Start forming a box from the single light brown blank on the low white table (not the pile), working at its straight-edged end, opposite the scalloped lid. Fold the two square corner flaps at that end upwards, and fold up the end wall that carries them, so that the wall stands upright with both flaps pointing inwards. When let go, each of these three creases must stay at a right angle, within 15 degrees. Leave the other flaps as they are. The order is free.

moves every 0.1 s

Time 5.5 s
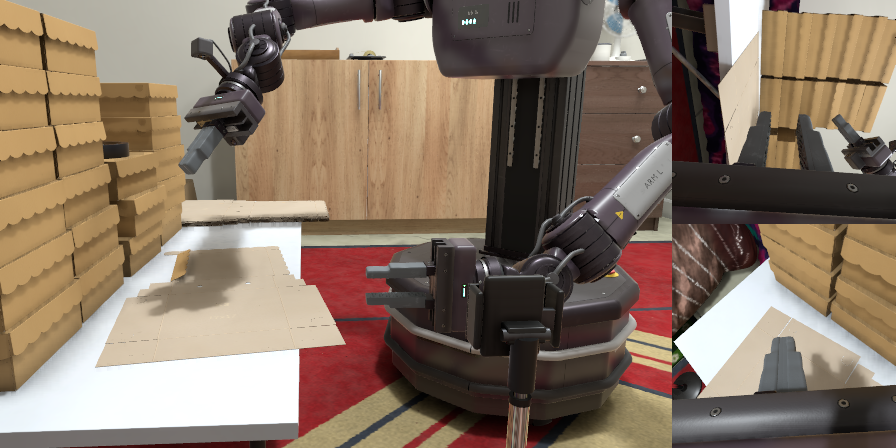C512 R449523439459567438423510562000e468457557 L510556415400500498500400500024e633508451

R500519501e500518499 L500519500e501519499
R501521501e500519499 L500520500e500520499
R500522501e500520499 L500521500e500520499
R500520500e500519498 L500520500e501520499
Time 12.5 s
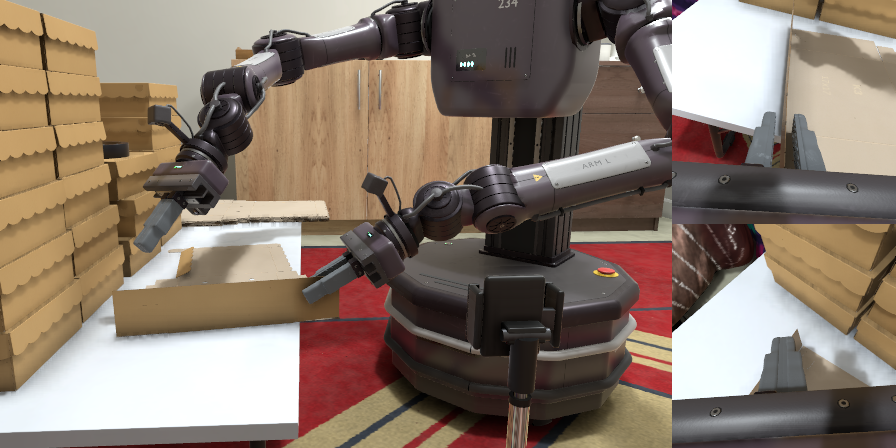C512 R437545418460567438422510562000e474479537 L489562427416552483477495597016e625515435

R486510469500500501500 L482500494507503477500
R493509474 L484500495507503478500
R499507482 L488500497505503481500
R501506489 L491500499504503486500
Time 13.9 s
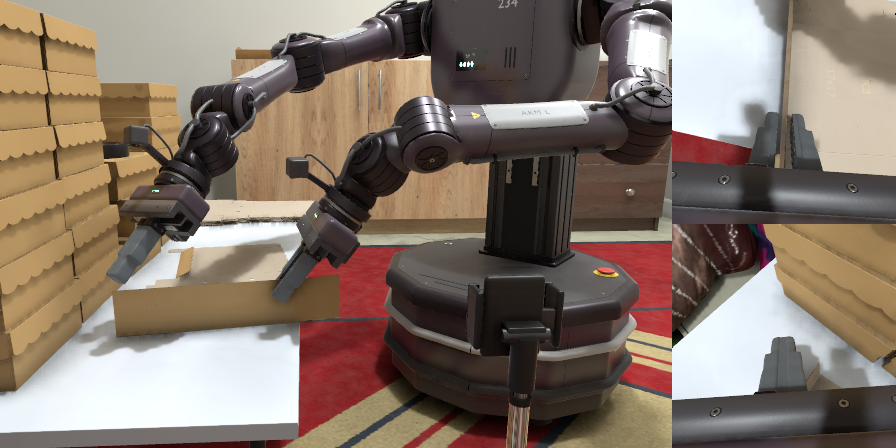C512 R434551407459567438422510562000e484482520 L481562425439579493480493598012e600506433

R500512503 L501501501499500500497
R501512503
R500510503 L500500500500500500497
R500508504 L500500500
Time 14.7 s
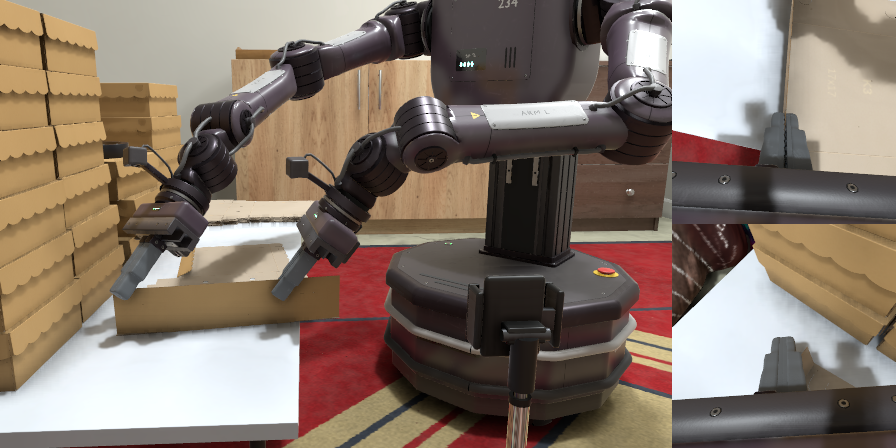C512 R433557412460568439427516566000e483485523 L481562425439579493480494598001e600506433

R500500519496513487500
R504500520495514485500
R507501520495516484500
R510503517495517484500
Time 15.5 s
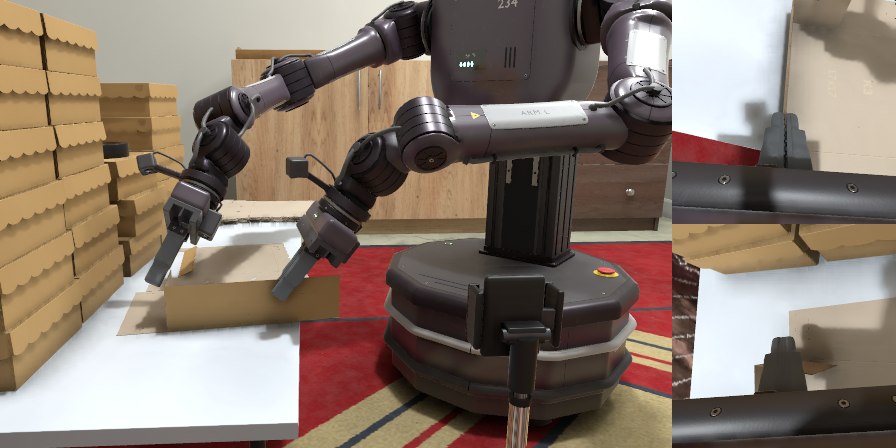C512 R440558426465577446482551584000e478492537 L481562425439579493480494598001e600506433

R514503504495517487500
R511503502496512490500
R507502501498507494500
R503502501
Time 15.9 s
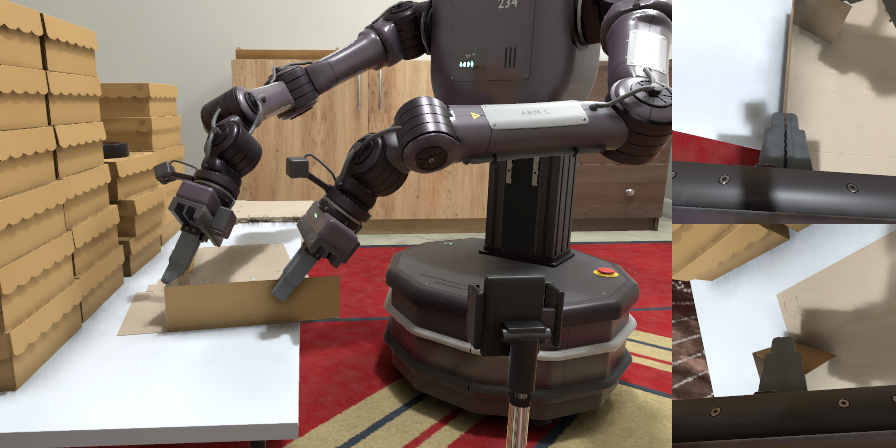C512 R444559427466579448507557582000e479495538 L481562426439579493480494598001e600506433

R500501500500499501500
R497500500501496504500
R494499499503492506500
R492499499503490508500
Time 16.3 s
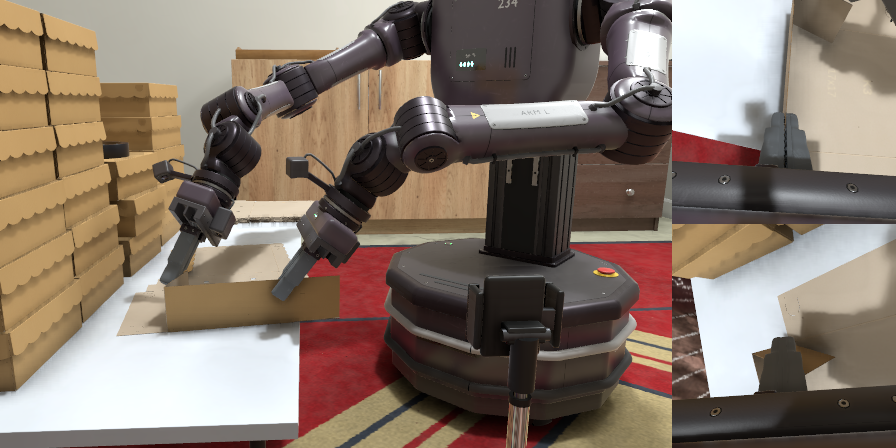C512 R443559427466578448500555583000e479494538 L481562425439579493480494598001e600506433

R490496497503489509500
R489493496503488509500
R491487496503490508500
R495483499502495505500
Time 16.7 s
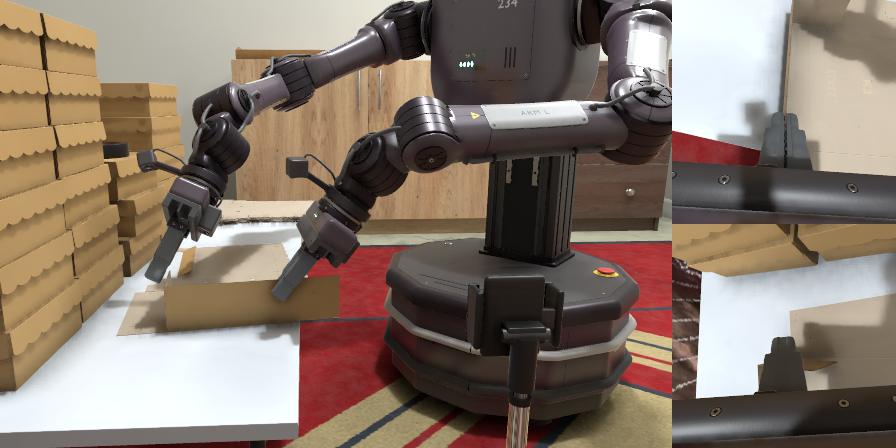C512 R439557425465577446481550584000e478490537 L480562425439579493480494598001e600506433

R499481500500498502500
R501484500e496490500
R501489500
hold
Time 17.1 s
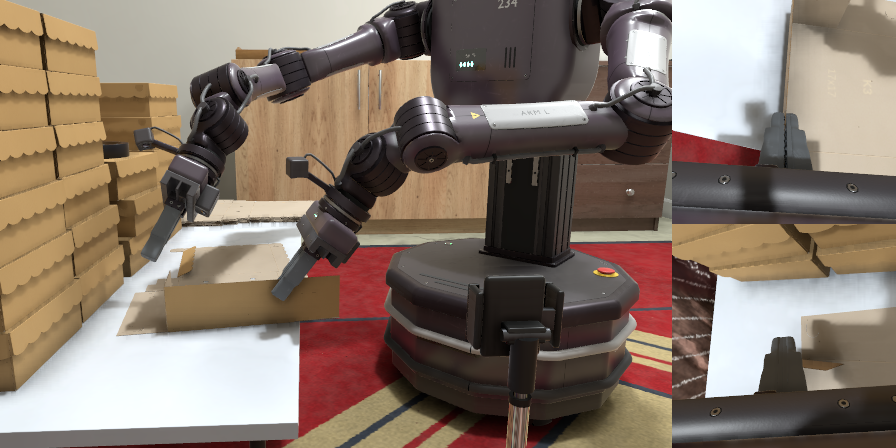C512 R438549425464576446477549584000e476487538 L481562425439579493480494598001e600506433

R500500501
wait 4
R501499500 L500500500
hold
hold
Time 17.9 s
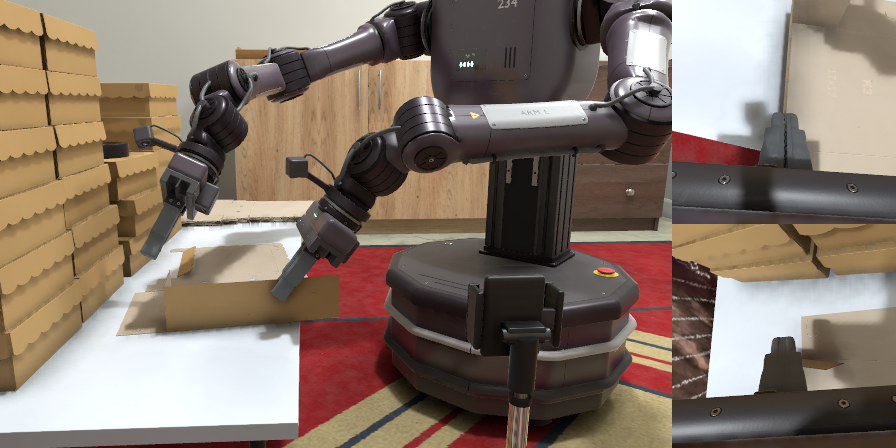C512 R438548425464576446477549584000e476487538 L480562425439579493480494598001e599506433

hold
R500500500500500500530 L501500500500500500529
hold
hold
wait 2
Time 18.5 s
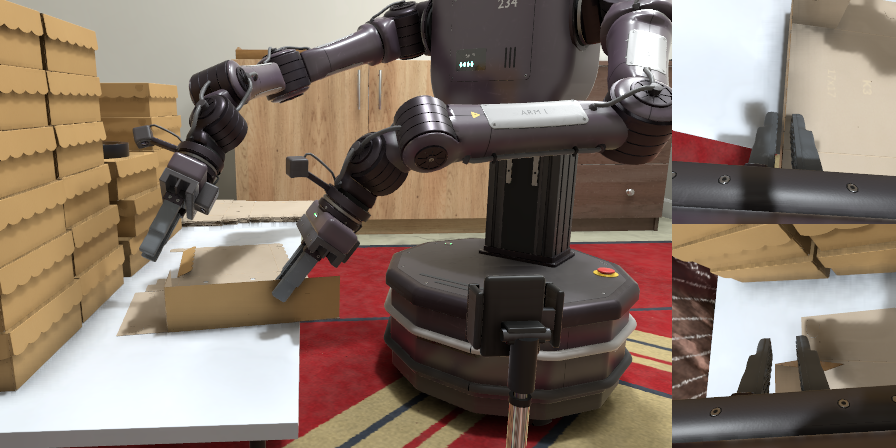C512 R438548425464576446477549584029e476486538 L481562425439579493480494598019e600506433

hold
hold
hold
R503500501501500500500
R507500501502500501500
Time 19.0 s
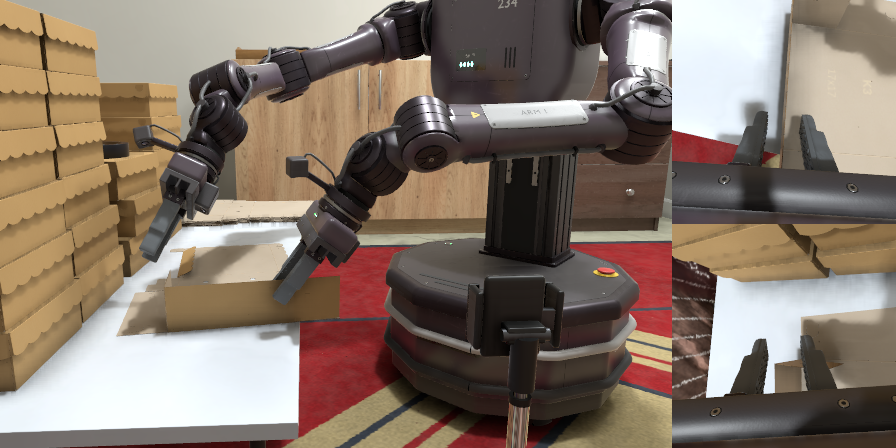C512 R439548425464576446477549584030e476486538 L481562425439579493480494598030e600506433

R512500500503500501500 L502497501
R518500501505500501500 L506492501
R523499502506501501500 L514484501
R526499502507501500500 L522476502
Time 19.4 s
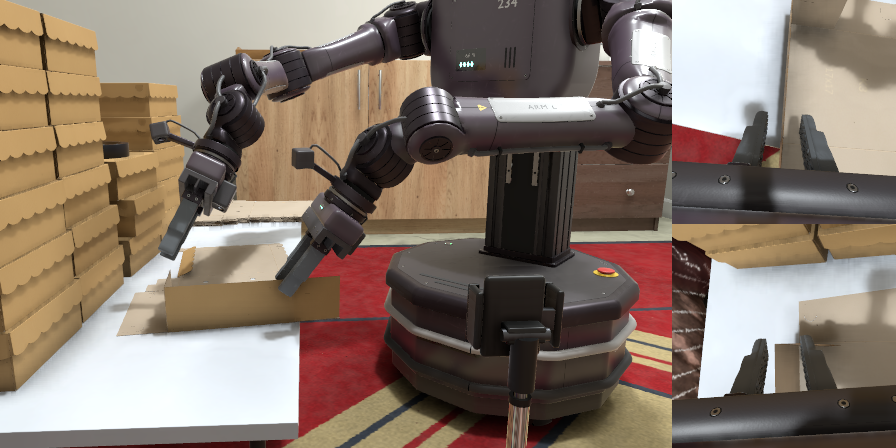C512 R446548426463579452477542587030e477486535 L483558426439579493480494598030e603505431

R530499502509501500500 L533474499
R534499503510501501500 L546478493
R537500503511500501500 L556483487500500500500
R537500503511500500500 L559487485
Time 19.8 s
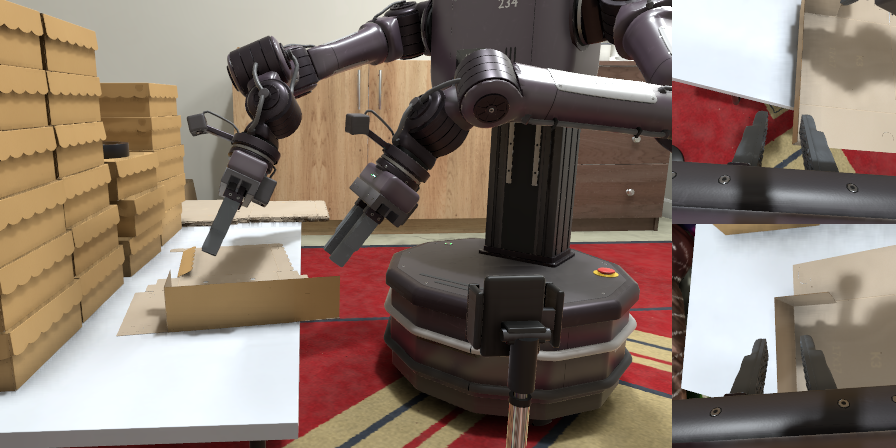C512 R460548427462585464477529593030e481486527 L502548423439579492480494598030e620503426

R537499502511501500500 L559490484
R538499503511501500500 L560491483e555486499
R535500503510501500500 L552492486
R528502503509501500500 L537495490
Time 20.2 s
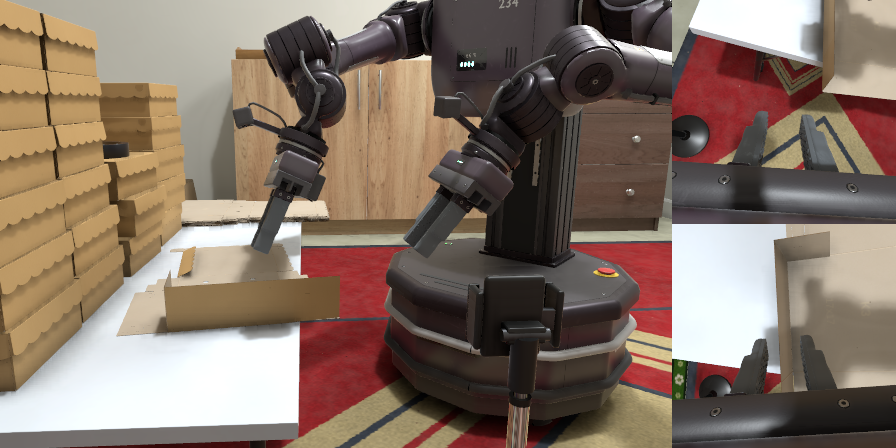C512 R477547427462590478478514597030e489485515 L527543416439579492480494598030e644498425

R525502501507500500500e517484477 L528496492
R525504501507500500500e515471477 L523497494
R525506503508500500500e519469476 L519497495
R523508503508501499500e523476478 L514498497
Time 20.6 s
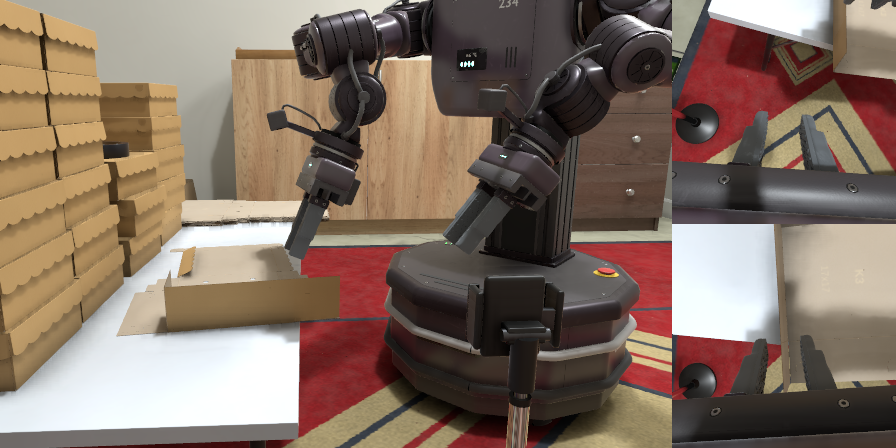C512 R488549428461592489478503598030e497475505 L538541412439579493480494598030e654492426

R521509503507501499500e525484480 L507499499
R518509502506500500500e524489483
R513507502504500500500e519493487
R508504501502500500500e512498493
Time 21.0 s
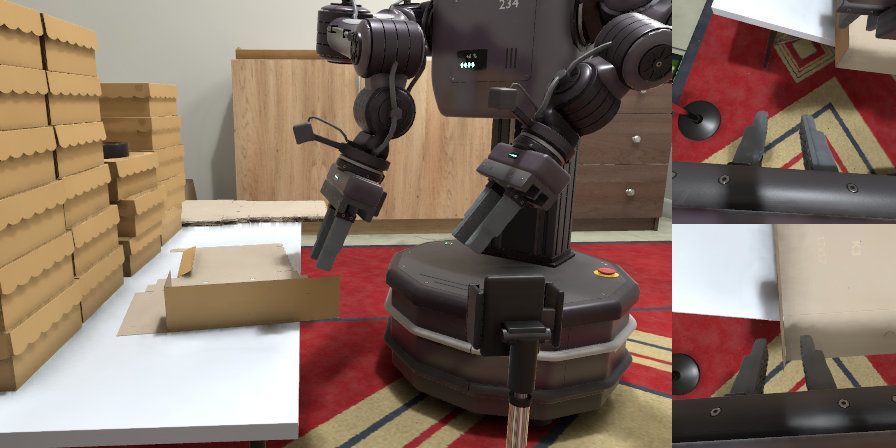C512 R496552428462592498479494598030e506471498 L540541412439579493480494598030e656491426

R504502501501500499500e506498497
hold
R500500501500500500500
R500500501
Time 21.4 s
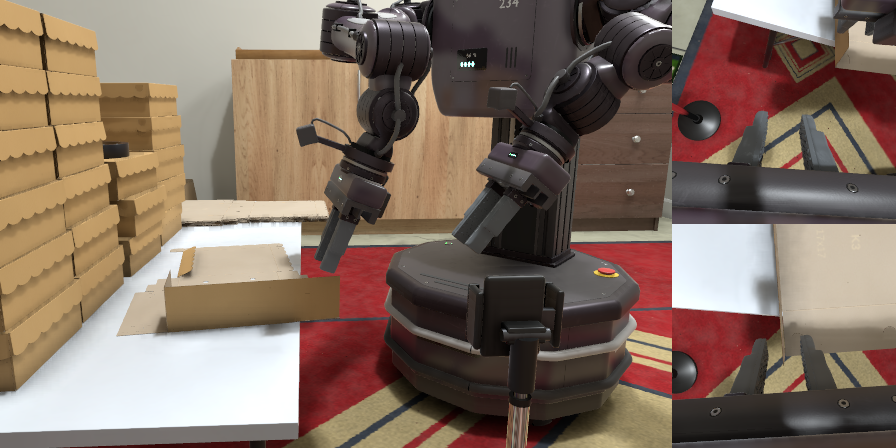C512 R497553428462593499479493598030e507470498 L540541412439579493480494598030e656491426

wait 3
R500501501
hold
hold
R499505501499500500496
R499510501
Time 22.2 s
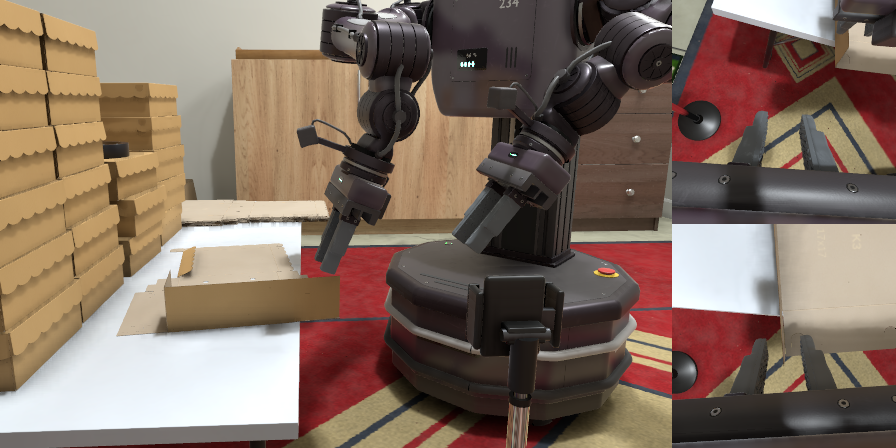C512 R497553428462593498479493598030e507471498 L540541412439579493480494598030e656491426

R500515501
R501517501500501500496
R500516501
R500512500499500500496
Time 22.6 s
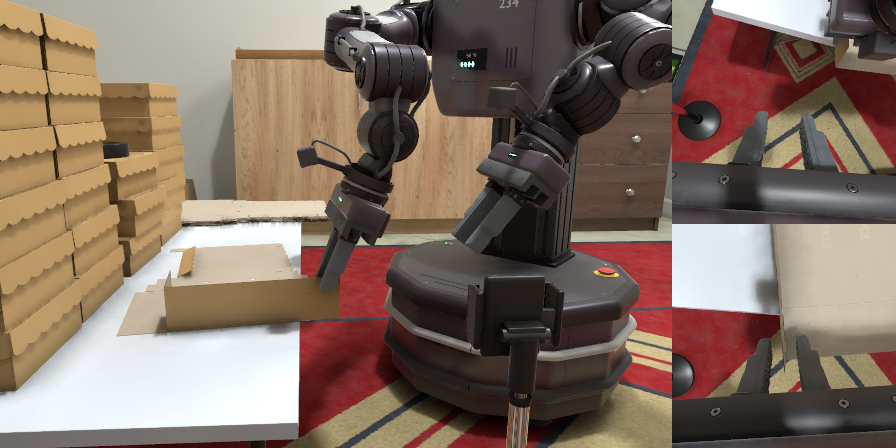C512 R497560428462593499480493598022e509474498 L540541412439579493480494598030e656491426

R500507501
R500502501500499500496
R499500502500494500500
R498499505500487499496
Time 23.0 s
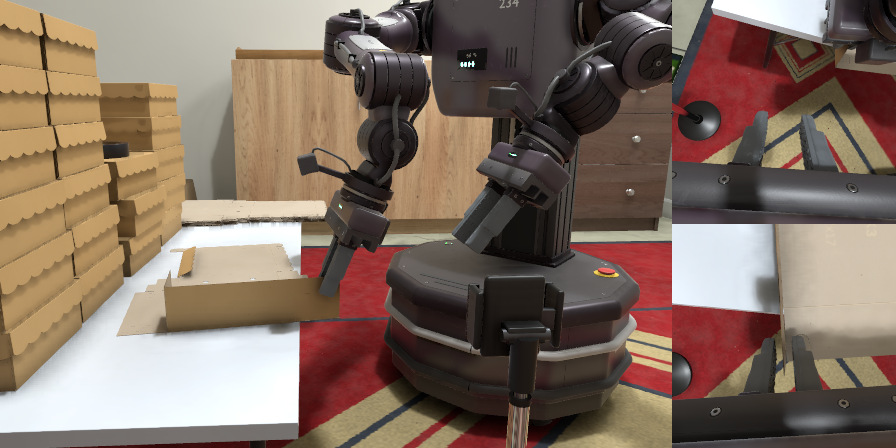C512 R496562429462593497476494597014e507475498 L540541412439579493480494598030e656491426

R497499508501480498500
R496499509501474498497
R495499509500471498500
R494499508500470498497
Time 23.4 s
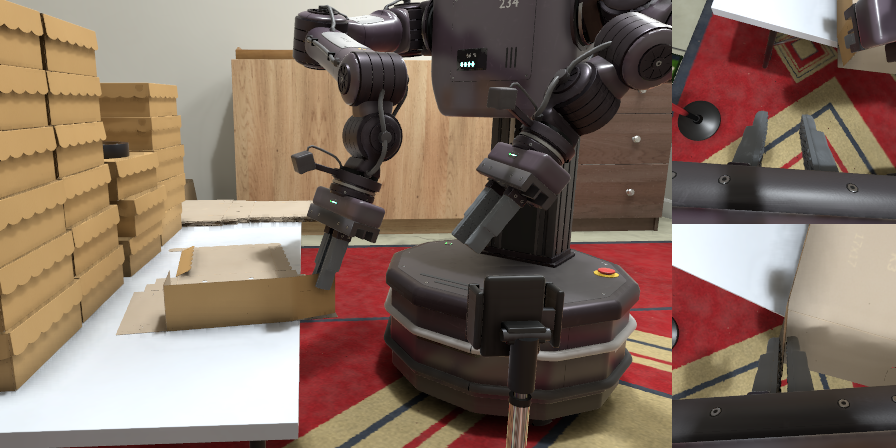C512 R495561432468594485443494582005e493472508 L540541412439579493480494598030e656491426

R493500508501471498500
R492500508501471498500
R492500506500471498500
R491500505500471498500
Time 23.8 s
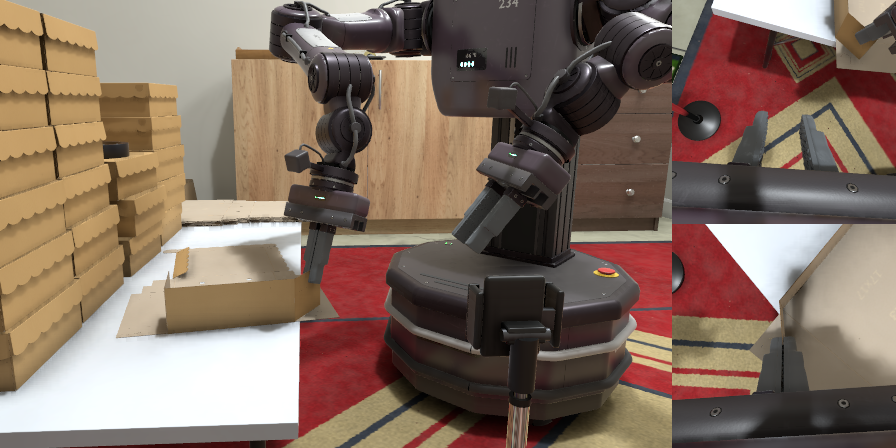C512 R491561435480594474413495548000e482468518 L540541412439579493480494598030e656491426

R490500504500471498500
R490501503500470498500
R490501502500470498500e494489507
R490501501501471498500e498490502
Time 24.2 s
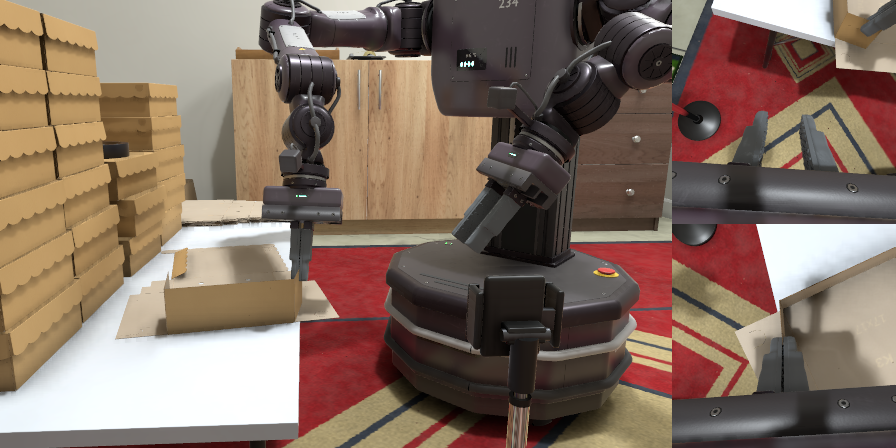C512 R487561436497595469400498505000e478465525 L540541412439579493480494598030e656491426

R490501500501471498500
R490501499500471498500
R490501498500471498500
R491501497501472498500
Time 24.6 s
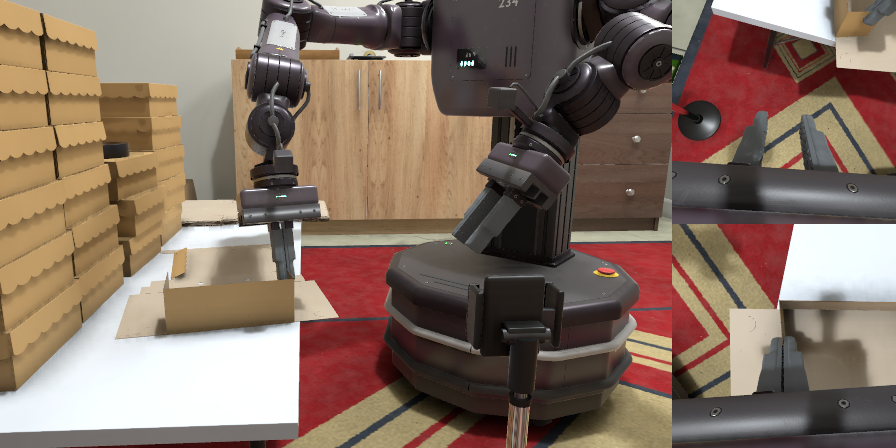C512 R483561436514595471408502461000e479463523 L540541412439579493480494598030e656491426

R493501497501477499500
R496501497500484499500
R498501499500491500500
R500501500500497500500
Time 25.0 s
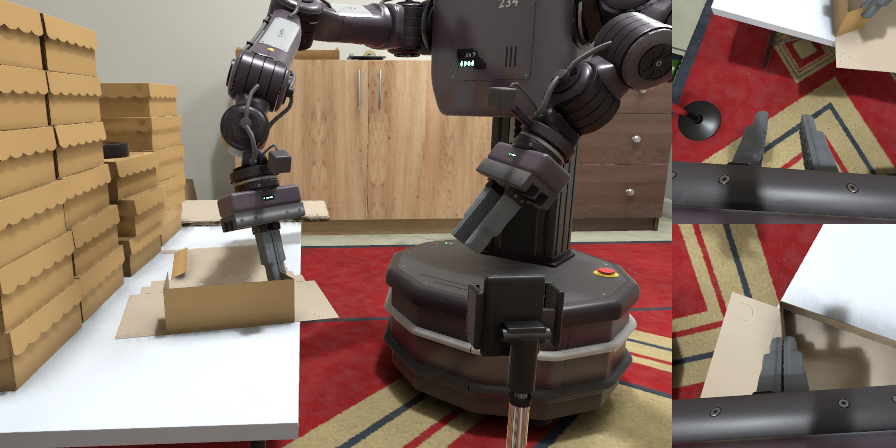C512 R480561434522595477421503438000e482462518 L540541412439579493480494598030e656491426

hold
hold
R501501502500505500530
R503501503500510501500
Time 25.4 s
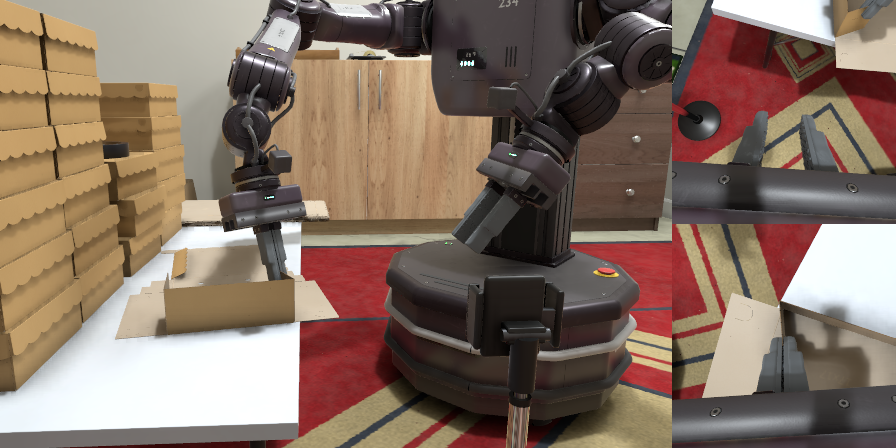C512 R481561434520595475418503442000e482462519 L540541412439579493480494598030e656491426

R505501504500517501500
R507501505500522501500
R507501505500521501500
R506500503500516501500
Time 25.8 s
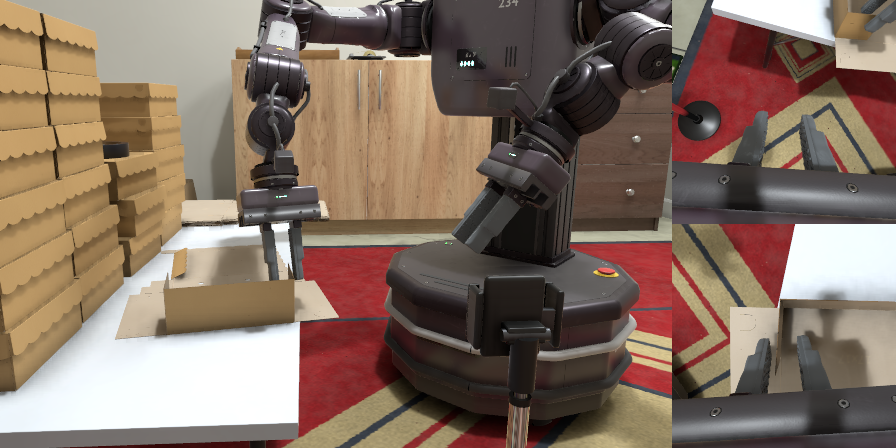C512 R483561436512595471406501466024e478463524 L540541412439579493480494598030e656491426

R503500501500509501500
R501500501
R500494501
R500486501
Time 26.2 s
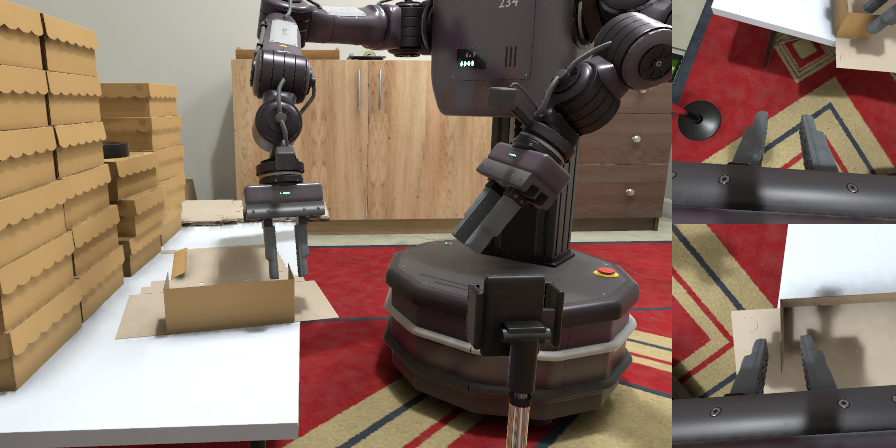C512 R484559436508595471404500474030e477463525 L540541412439579493480494598030e656491426

R502474502498500502500
R505465507497501504500
R513462519495503507500
R521464530492504510500
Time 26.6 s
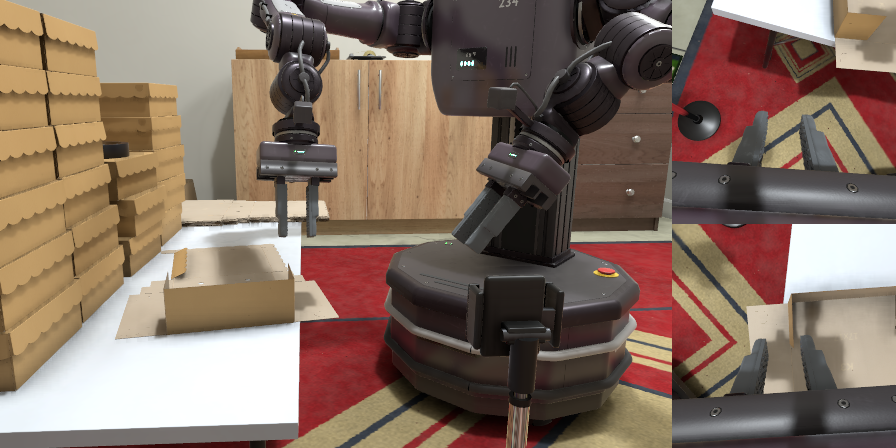C512 R488544442499593464403490477030e474455533 L540541412439579493480494598030e656491426

R522470532492504510500e491479530
R520478527494503509500
R515487520496502506500 L500501500
R510492513497502503500
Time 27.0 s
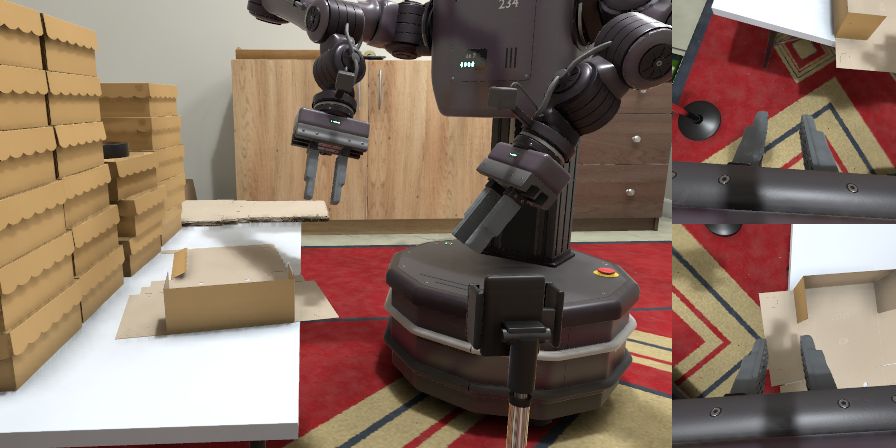C512 R496535452487589457404478482030e471448543 L540541412439579493480494598030e656491426

R504496507499501502500
hold
hold
hold
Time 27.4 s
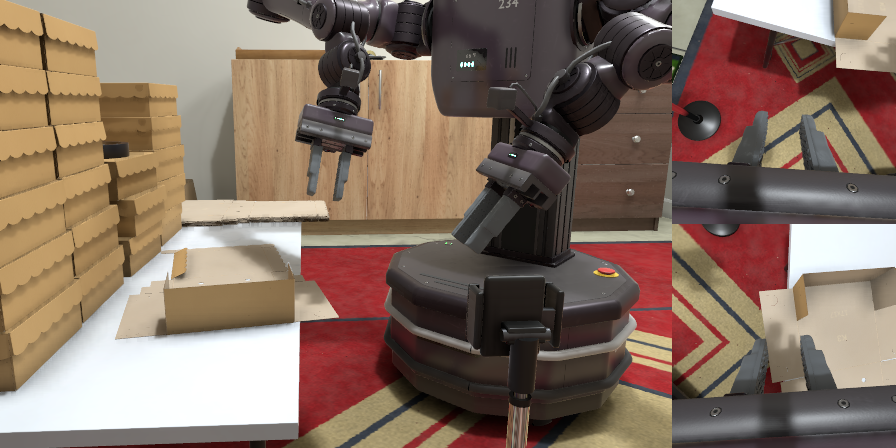C512 R497534453485589456404476483030e471447544 L539541412439579493480494598030e656491426

hold
hold
hold
hold
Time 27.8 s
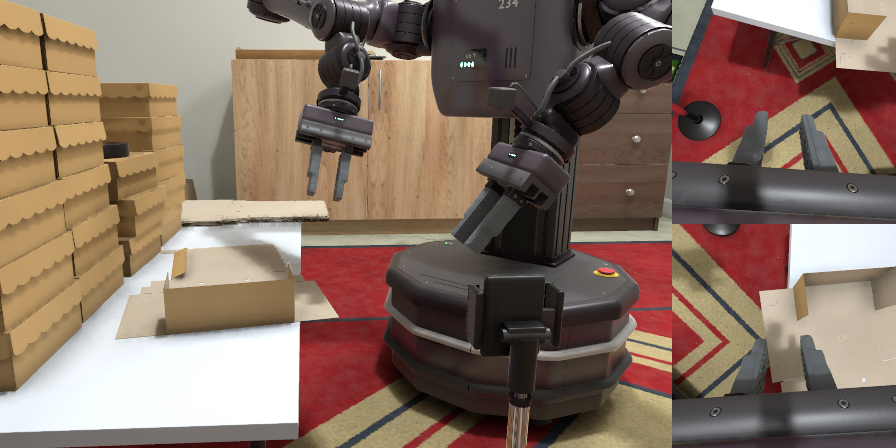C512 R497534453485589456404476483030e471447544 L539541412439579493480494598030e656491426

hold
hold
hold
hold
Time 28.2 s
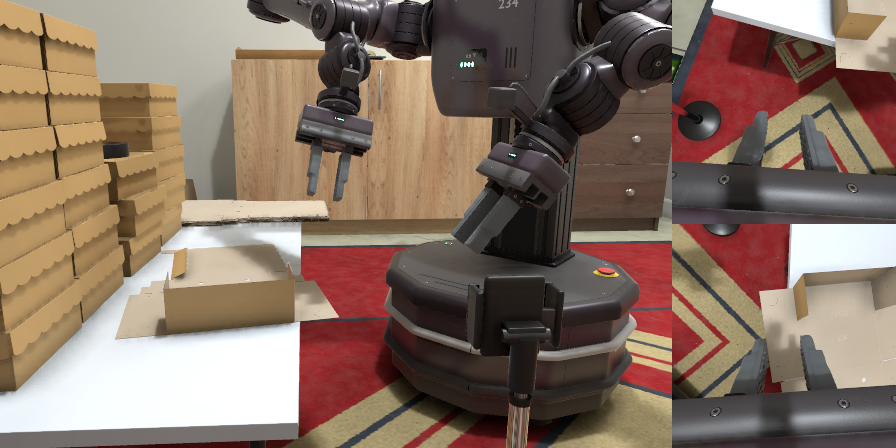C512 R497534453485589456404476483030e471447544 L539541412439579493480494598030e656491426

done
